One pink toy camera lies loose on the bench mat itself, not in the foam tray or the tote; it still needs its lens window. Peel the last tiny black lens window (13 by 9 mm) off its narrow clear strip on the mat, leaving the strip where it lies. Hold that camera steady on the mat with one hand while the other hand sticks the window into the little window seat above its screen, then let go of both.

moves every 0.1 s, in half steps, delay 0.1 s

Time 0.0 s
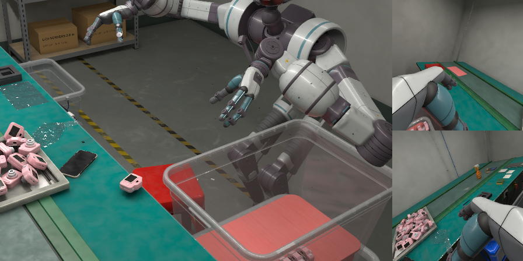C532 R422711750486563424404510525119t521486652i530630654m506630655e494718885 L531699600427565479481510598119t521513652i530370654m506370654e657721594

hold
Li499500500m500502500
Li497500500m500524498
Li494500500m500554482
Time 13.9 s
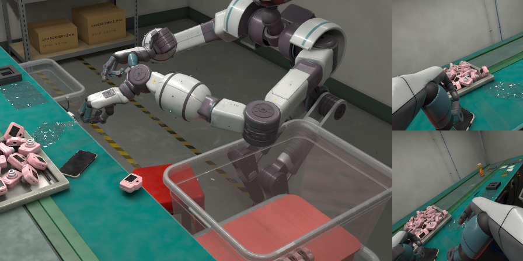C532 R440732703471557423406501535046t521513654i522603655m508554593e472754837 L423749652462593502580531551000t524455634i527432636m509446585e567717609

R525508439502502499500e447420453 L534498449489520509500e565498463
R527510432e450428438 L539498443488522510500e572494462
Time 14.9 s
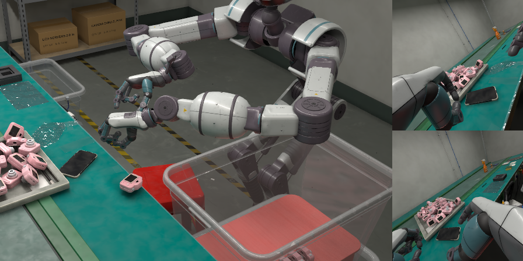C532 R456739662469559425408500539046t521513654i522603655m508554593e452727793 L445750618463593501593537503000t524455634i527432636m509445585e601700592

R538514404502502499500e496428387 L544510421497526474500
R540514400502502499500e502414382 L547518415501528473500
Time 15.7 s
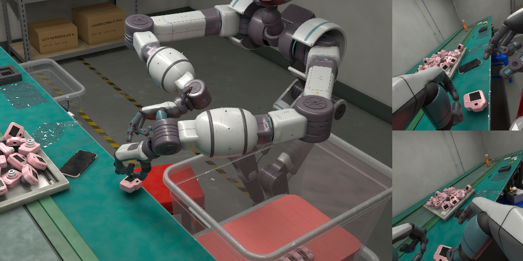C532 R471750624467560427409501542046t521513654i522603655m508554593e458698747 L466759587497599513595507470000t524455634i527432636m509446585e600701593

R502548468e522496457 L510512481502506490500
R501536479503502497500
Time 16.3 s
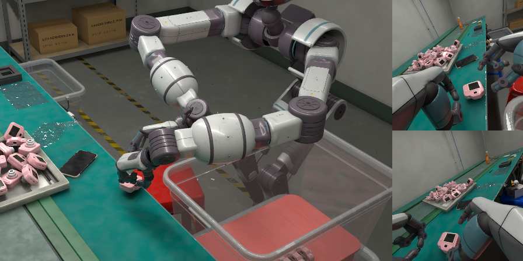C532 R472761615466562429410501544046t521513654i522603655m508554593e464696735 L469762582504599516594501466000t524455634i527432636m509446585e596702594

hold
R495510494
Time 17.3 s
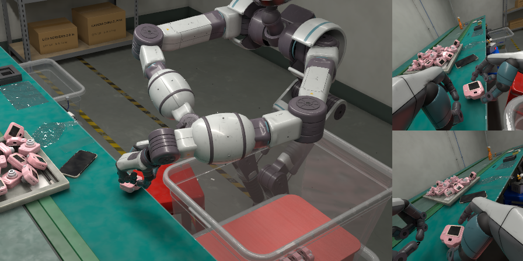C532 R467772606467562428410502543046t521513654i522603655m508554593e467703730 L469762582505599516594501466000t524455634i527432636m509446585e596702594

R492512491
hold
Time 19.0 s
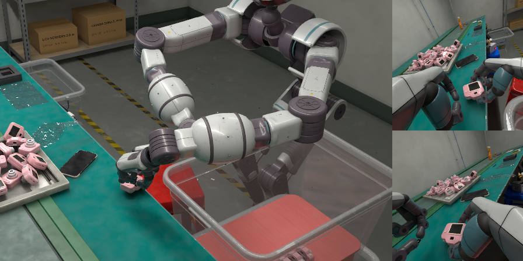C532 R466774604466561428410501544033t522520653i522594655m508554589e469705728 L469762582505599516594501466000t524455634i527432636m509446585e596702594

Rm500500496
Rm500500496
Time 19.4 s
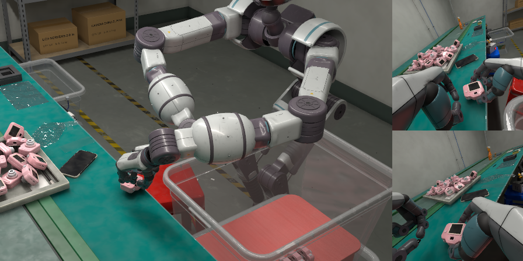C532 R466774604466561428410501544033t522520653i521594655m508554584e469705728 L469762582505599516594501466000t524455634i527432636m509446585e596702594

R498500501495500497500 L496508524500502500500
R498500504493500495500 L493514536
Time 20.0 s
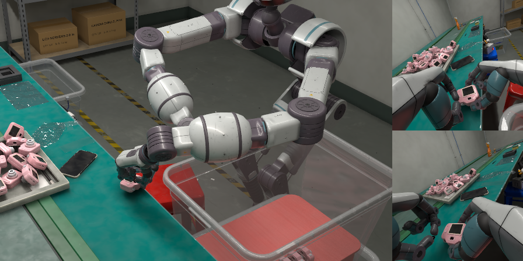C532 R466774604468559426410505544034t522520653i521594655m508555579e468706730 L467765591505599516593501463000t524455634i527432636m509446585e596704594

L497506518
L498504510
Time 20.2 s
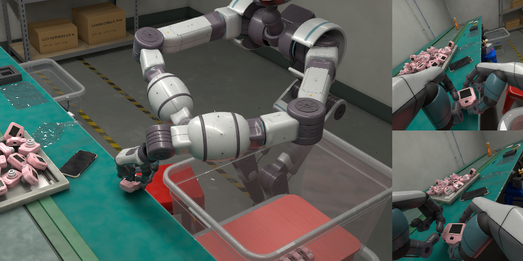C532 R466774604467559426410505544034t522520653i521594655m508555579e468706730 L466765593505599515593501463000t524455634i527432636m509446585e595704594

hold
R500502500
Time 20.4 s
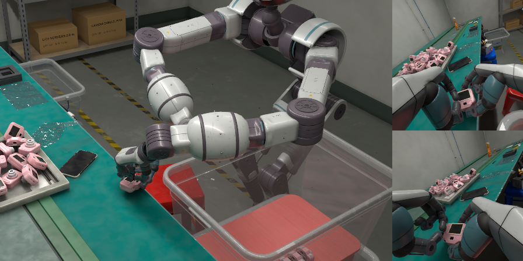C532 R466774604467559426410505544034t522520653i522594655m508555579e468706730 L466766595505599516593501463000t524455634i527432636m509446585e595705594

hold
hold
L504508512498502501500
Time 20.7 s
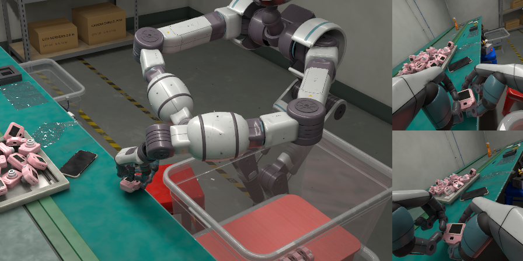C532 R466774604467559426410505544034t522520653i522594655m508555579e468706730 L466766595505599516593501463000t524455634i527432636m509446585e595705594

L509516524
L510520525
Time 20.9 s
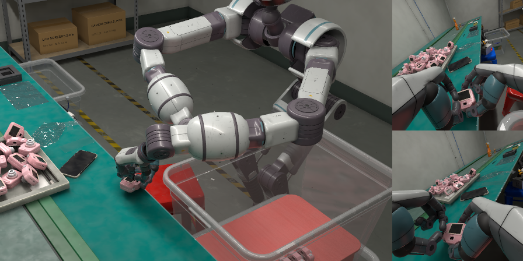C532 R466774604467559426410505544034t522520653i522594655m508555579e468706730 L466766595505599515593501462000t524455634i527432636m509446585e596705594

L508518517500502500500
L503514507
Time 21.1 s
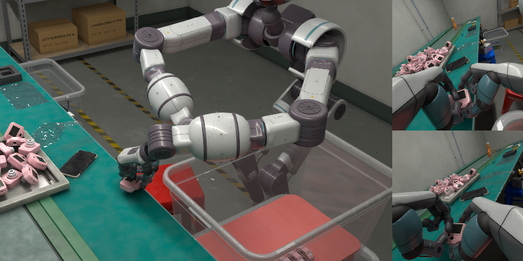C532 R466774604467559426410505544034t522520653i522594655m508555579e468706730 L467768598505599515592501462000t524455634i527432636m509446585e597706593

L501512502
L499508498
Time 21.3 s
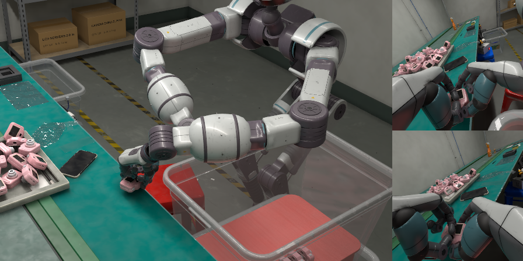C532 R466774604467559426410505544034t522520654i522594655m508555579e468706730 L468770599505599515592501461000t524455634i527432636m509446585e598706593

hold
L500502500
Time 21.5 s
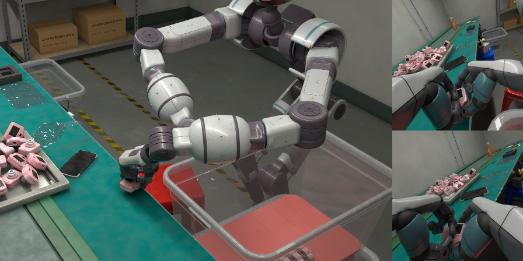C532 R466774604467559426410505544034t522520654i522594655m508555579e468706730 L468771599505599515592501461000t524455634i527432636m509445585e598707594

hold
hold
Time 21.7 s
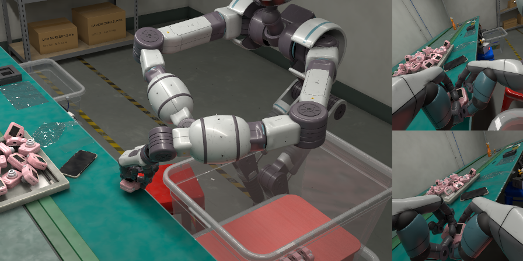C532 R466774604467559426410505544034t522520654i522594655m508555579e468706730 L468771599505599515592501461000t524455634i527432636m509446585e598707594

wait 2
Lt500497499
Lt500499500i500501500
Lt500501500i500499500
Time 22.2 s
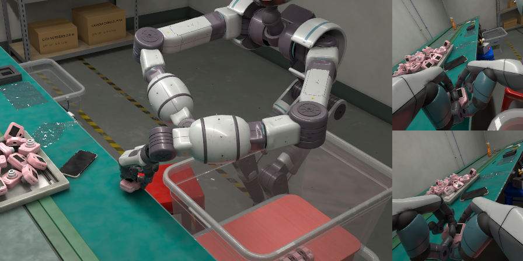C532 R466774604467559426410505544034t522520654i522594655m508555579e468706730 L468771599505599515592501461000t524455634i527432636m509446585e598707594

hold
Lt500502500i500498500
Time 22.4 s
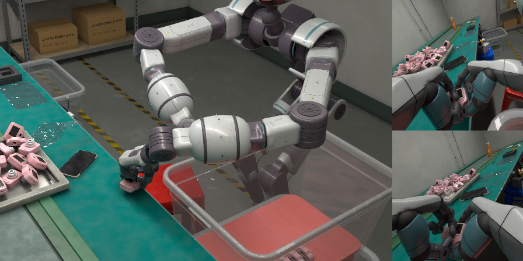C532 R466774604467559426410505544034t522520654i522594655m508555579e468706730 L468771599505599515592501461000t524455634i527432636m509446585e598707594

Lt500502500
Lt500504500i499496500
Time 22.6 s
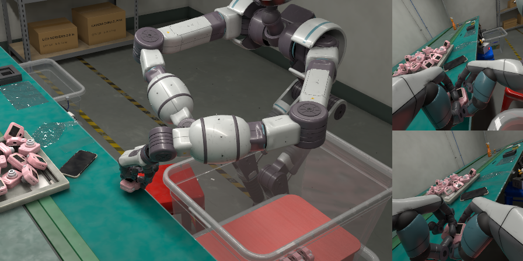C532 R466774604467559426410505544034t522520654i522594655m508555579e468706730 L468771599505599515592501461000t524456633i527431636m509446585e598707594

Lt500506500i499495500
Li499495500
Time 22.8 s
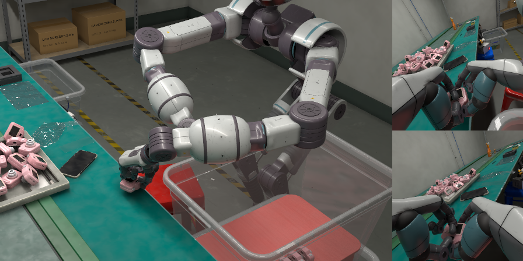C532 R466774604467559426410505544034t522520654i522594655m508555579e468706730 L468771599505599515592501461000t524458633i527429635m509446585e598707594

Lt500503500i499496500
hold
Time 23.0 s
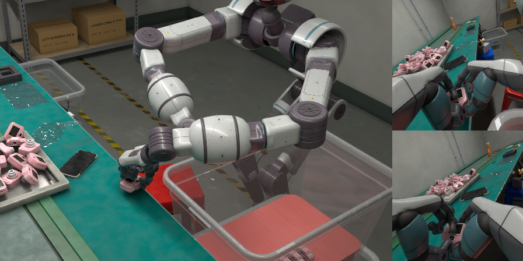C532 R466774604467559426410505544034t522520654i522594655m508555579e468706730 L468771599505599515592501461005t524460633i527426635m509446585e598707594

Lt500501501
hold
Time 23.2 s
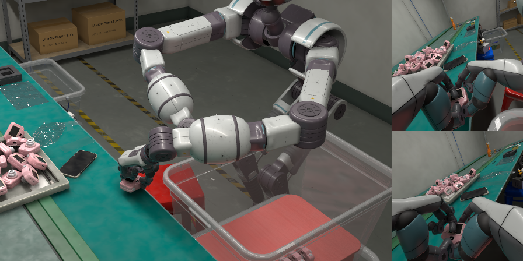C532 R466774604467559426410505544034t522520654i522594655m508555579e468706730 L468771599505599515592501461006t524461633i526424635m509446585e598707594

L500498500
L499490498i500502500e500486500
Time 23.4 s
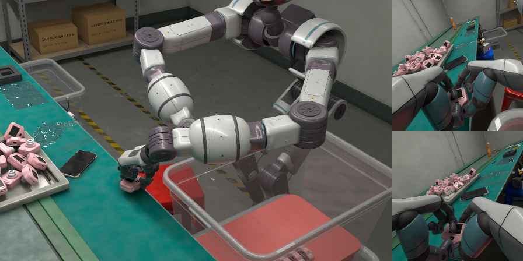C532 R466774604467559426410505544034t522520653i522594655m508555579e468706730 L468771599505599515592501461006t524461633i526424635m509446585e598707594

L501478494497498500500
L502468490496498501500t500499500
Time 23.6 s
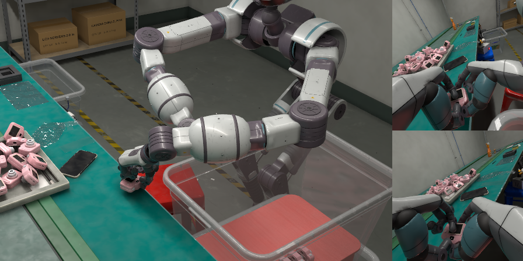C532 R466774604467559426410505544034t522520654i522594655m508555579e468706730 L468770599505599515592501461006t524461634i527425635m509446585e598706593

L503468487493498501500t500498500i500499500m500500504
Rt499511498 L503476485493500501500t500497500i500499500m500500506
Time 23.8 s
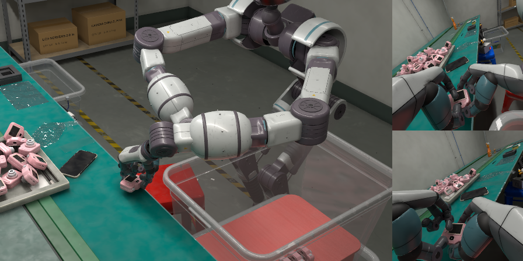C532 R466774604467559426410505544034t522520654i522594655m508555579e468706730 L468766598505599513592500462005t524461634i527426635m509446585e598704593

L501486489496500501500m500500506
Lm500500504
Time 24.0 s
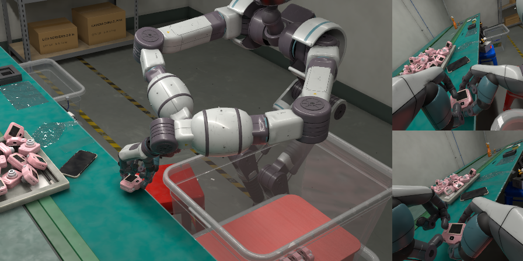C532 R466774604467559426410505544034t522520653i522594655m508555579e468706730 L468764596505599510593499462004t524459634i527425635m509446589e599702593

hold
Lt500500499
Lm500500501
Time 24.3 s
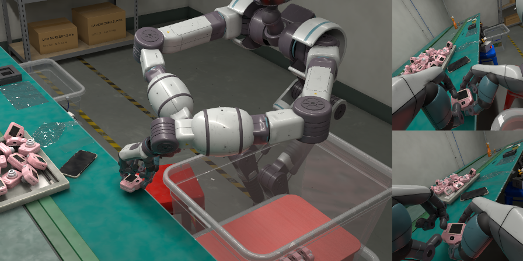C532 R466774604467559426410505544034t521521653i522594655m508555579e468706730 L468764596504599510593500462003t524459634i527425635m509446592e599702593

Lt505498501i499496503m500500502
Lt530485502i498472511m499501518
Lt551465493i500432506m497465555
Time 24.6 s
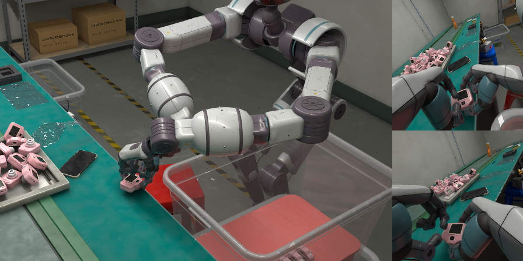C532 R466774604467559426410505544034t521521653i522594655m508555579e468706730 L468764596504599510593500462003t525458633i526424636m509446593e599702593

Lt553446477i505416488m497400553
Lt529437463i509436479m499375517
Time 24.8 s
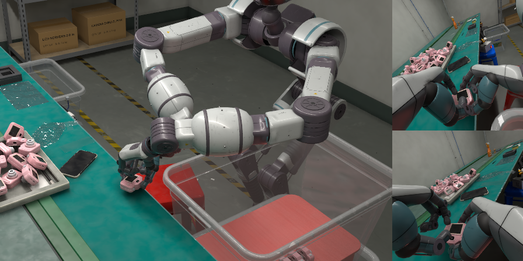C532 R466774604467559426410505544034t521521653i522594655m508555579e468706730 L468764596504599510593500462006t554445636i524393647m507444618e599702593

Lt499444461i510470482m501406483
Lt489466474i508489490m501461478
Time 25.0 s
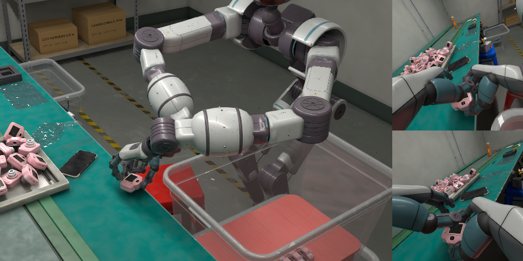C532 R466774604467559426410505544034t521521653i522594655m508555579e468706730 L468764596504599510593500462039t588406616i530338633m505356654e599702593

Lt490487489i503500500m500493493
Lt497509507i494526520m499526515
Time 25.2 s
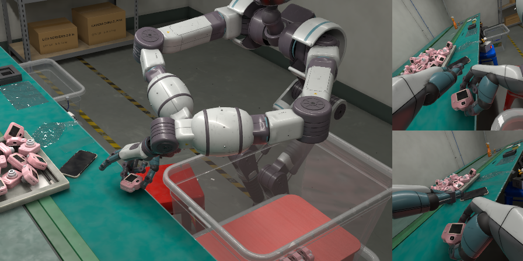C532 R466774604467559426410505544034t521521653i522594655m508555579e468706730 L468764596504599510593500462031t580376592i535330626m506319635e599702593

Lt493528517i489566534m499583518
Lt480544517i491595525m501617478
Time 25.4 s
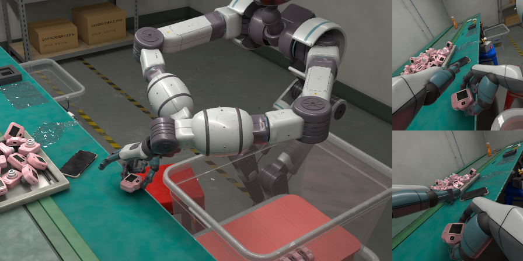C532 R466774604467559426410505544034t521521653i522594655m508555579e468706730 L468764596504599510593500462025t576375592i535335631m506324638e599702593

Lt464552505i497582508m503593445
Lt464544494i500545497m502543445
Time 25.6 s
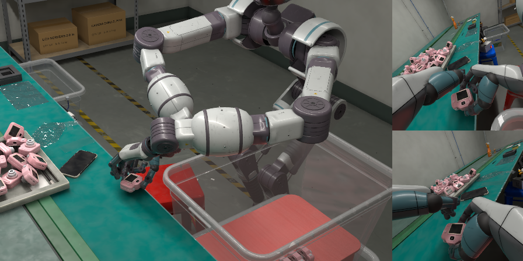C532 R466774604467559426410505544034t521521653i522594655m508555579e468706730 L468764596504599510593500462000t568399607i526390658m506403649e599702593

Rt501511499 Li500513497
Lt486514496m501502492
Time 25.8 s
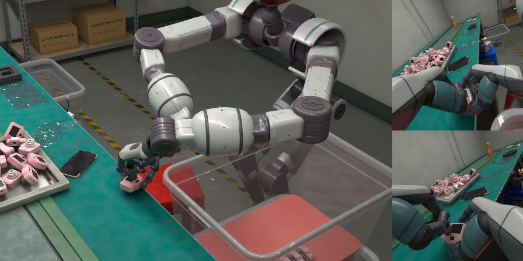C532 R466774604467559426410505544034t521521653i522594655m508555579e468706730 L468764596504599510593500462000t549423607i526429657m507442608e599702593

Lt496503498i500501500m500500497
L500504503t497503498i500506499
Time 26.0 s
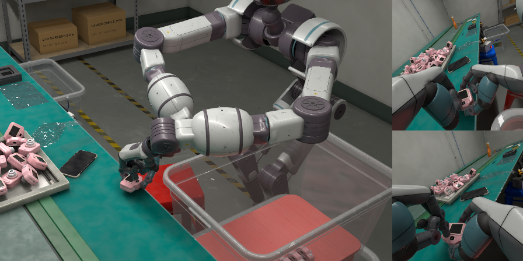C532 R466774604467559426410505544034t521521653i522594655m508555579e468706730 L468764596504599510593500462000t533442602i525434655m508446594e599702593

L503508507498500501500
L505512509i500502499
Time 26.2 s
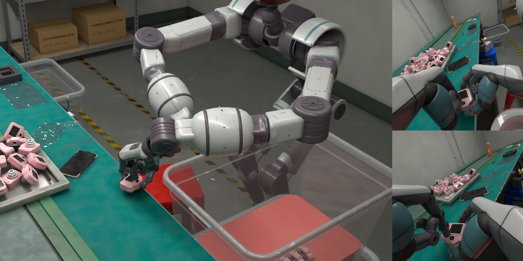C532 R466774604467559426410505544034t521521653i522594655m508555579e468706730 L468764596504599510593500462000t531444602i525435655m508446593e599702593

L504512505i500502499
L500510500i500501500
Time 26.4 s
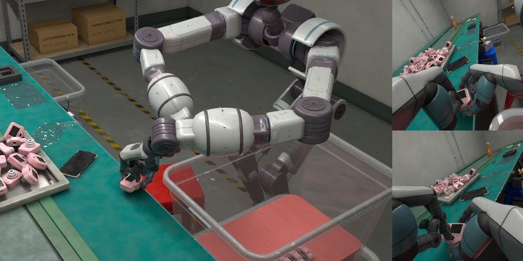C532 R466774604467559426410505544034t522520653i522594655m508555579e468706730 L469765597504599509593500462000t530446600i526439654m508446593e600702593

L499508498i500499500
L498506501i500499500
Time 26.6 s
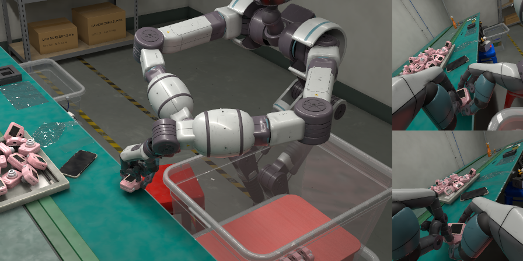C532 R466774604467559426410505544034t522520653i522594655m508555579e468706730 L469766597504599509593500462000t530446600i526441654m508446593e600703593

L500508500i500501500
Li500501500
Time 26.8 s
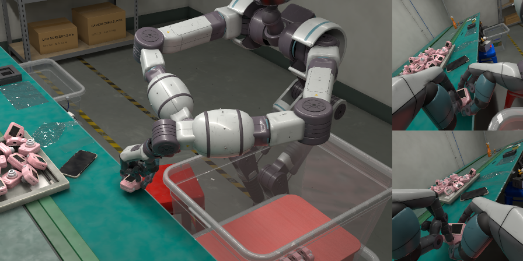C532 R466774604467559426410505544034t521520653i522594655m508555579e468706730 L469766597504599510593500462000t530446600i526440653m508446593e600703593

hold
L500508500
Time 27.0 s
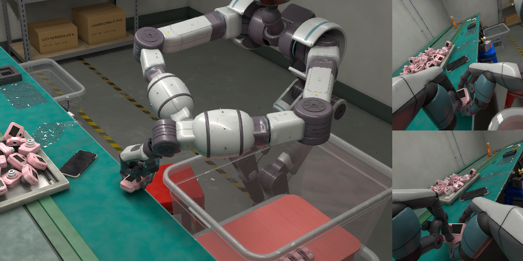C532 R466774604467559426410505544034t521520653i522594655m508555579e468706730 L469766597504599510593500462000t530446600i526441653m508446593e600703593

Li500498501
hold
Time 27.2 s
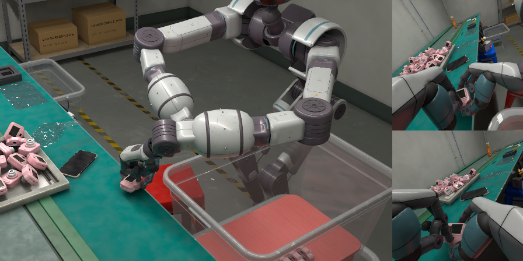C532 R466774604467559426410505544034t521520653i522594655m508555579e468706730 L469766597504599510593500462000t530446600i526442653m508446593e600703593

hold
L500510500
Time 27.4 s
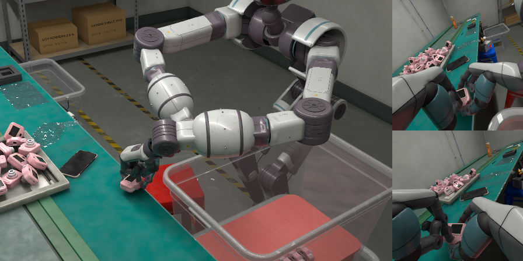C532 R466774604467559426410505544034t521520653i522594655m508555579e468706730 L469766597504599510593500462000t530446600i526441653m508446593e600703593

hold
Li499497501
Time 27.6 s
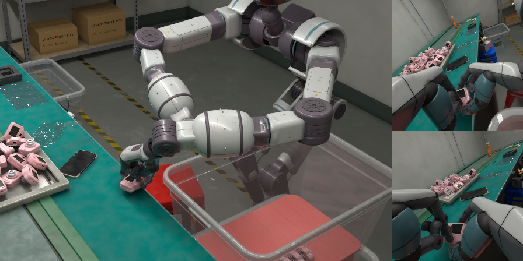C532 R466774604467559426410505544034t521520653i522594655m508555579e468706730 L469766597503599510593500462000t530446600i526442653m508446593e600703593

hold
hold
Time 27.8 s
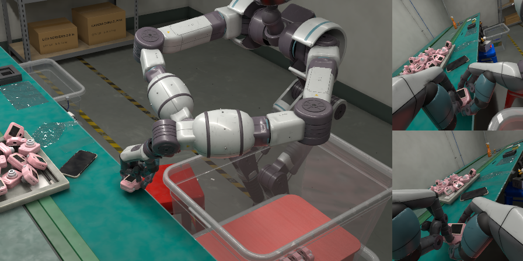C532 R466774604467559426410505544034t521520653i522594655m508555579e468706730 L469766597503599510593500462000t530446600i526441653m508446593e600703593

Rt501506499i501495499 L499502498
Rt500501500i500499500 L500492497i499496501
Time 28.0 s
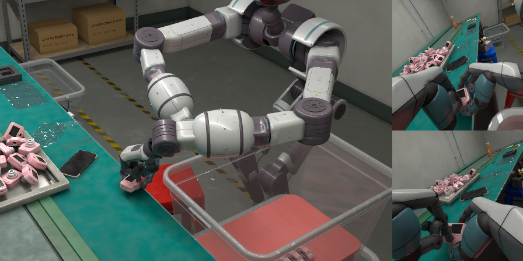C532 R466774604467559426410505544034t521520653i522594655m508555579e468706730 L469766597504599510593500462000t530446600i526441653m508446593e600703593

Rt500499500i500501500 L501478492
L505462483i500499500e503478497
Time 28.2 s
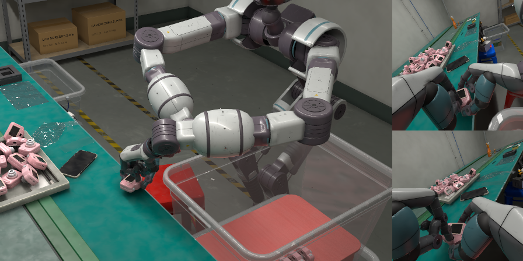C532 R466774604467559426410505544035t522520653i522595655m508555579e468706730 L469765597504599510593500462000t530446600i526439654m508446593e600703593

Rt500499500i500501500 L509446467495500507500i500501500e518472493
Rt500499500i500501500 L517436451489500512500e534472491
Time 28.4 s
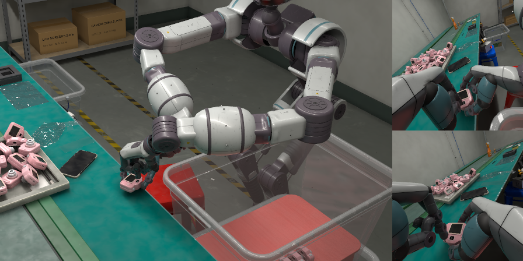C532 R466775604467559426410505544036t521519653i522595655m508555579e468706730 L469762596504599510593500462000t530446600i526440654m508446593e601701592

Rt500495500i500505500m500500501 L521436440484500518500e550480488
R502498499t500493500i500507500m500499507 L521446440480500524500e557486487
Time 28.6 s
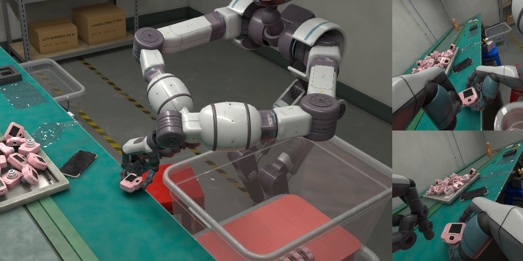C532 R466775604467559426410505544037t521518653i522596655m508555579e468707730 L471754589498600505592503462000t530446600i526440654m508446593e604699591

R505494506t500495500i500505500m500500507 L521456440479500525500e561492489
R506484511t500499500m500500507 L519456441479500525500e561494492
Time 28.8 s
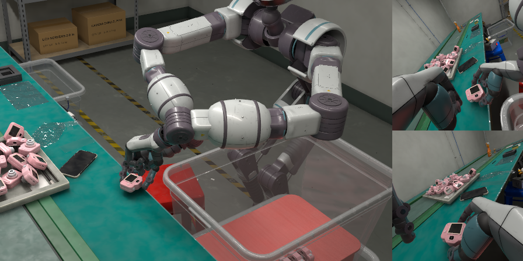C532 R466775604467559426410505544044t521514653i522601655m508554583e467707730 L473749583490599497592508462000t530446600i526440654m508446593e610697590

R511478520m500500507 L518462446481500521500e552496494
R515472524502500499500m500499506 L517470458484500518500
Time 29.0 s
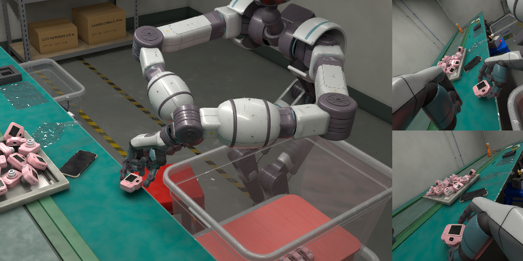C532 R467773606467559426410505544045t521513653i522602655m508555587e467705730 L474745576482598490591513461000t530446600i526440654m508446593e615696589

R518454529507500497500m500500505 L510478468489500514500
R520434530513500494500 L505484478492500509500
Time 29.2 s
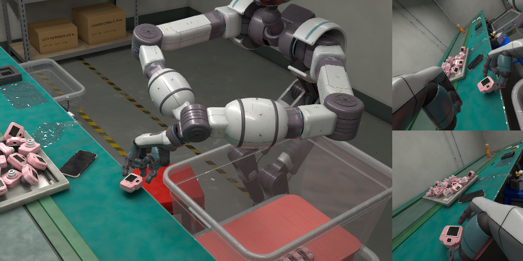C532 R468770608468560427410505544044t521514653i522602655m508554591e466704732 L476742572476596485590516460000t530446600i526440654m508446593e620696589

R517426527521500491500 L504492489
R512428521526500487500 L502496496498500501500
